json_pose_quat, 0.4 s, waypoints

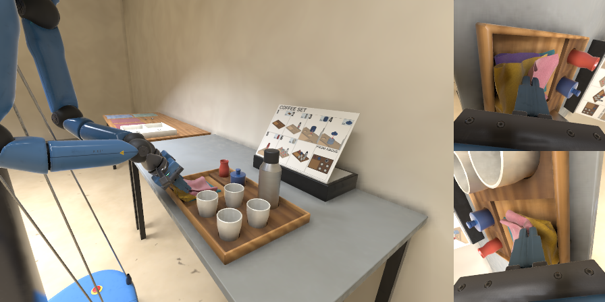R 435 -176 867, 67 0 -74, -74 -1 -67, 3. L 447 -73 865, 68 -4 -73, 73 -3 68, 2. Base. Camera 172 -850 1233, 52 80 -30, 84 -54 2
{"right": {"position": [0.435, -0.176, 0.867], "rotation": [0.253, -0.663, 0.658, -0.252], "gripper": 0.003}, "left": {"position": [0.447, -0.073, 0.865], "rotation": [0.269, 0.674, 0.642, 0.247], "gripper": 0.002}, "base": [0.000, 0.000, 0.000]}

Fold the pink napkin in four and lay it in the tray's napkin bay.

{"right": {"position": [0.435, -0.176, 0.868], "rotation": [0.247, -0.665, 0.658, -0.252], "gripper": 0.020}, "left": {"position": [0.447, -0.073, 0.866], "rotation": [0.269, 0.673, 0.642, 0.248], "gripper": 0.020}}
